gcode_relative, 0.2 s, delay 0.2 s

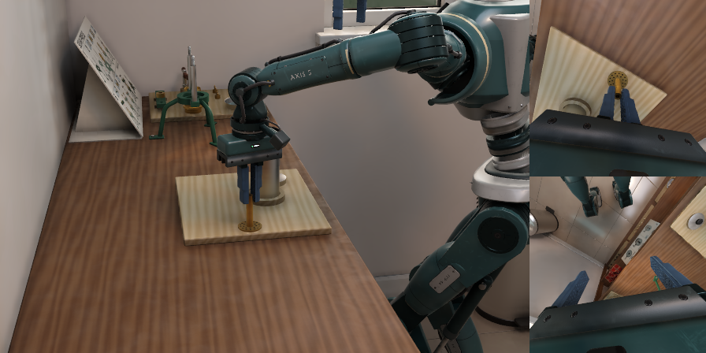R 350 36 1168, 0 0 -100, 0 100 0, 110. L 268 591 931, 2 0 -100, 50 87 1, 12. Camera -435 1606 1456, 51 -78 -37, -84 -55 -1

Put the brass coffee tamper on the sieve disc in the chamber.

T2 G91 G1 X-0.1 Y-0.5 Z10.0 A0.0 B0.0 C0.0 S0.0
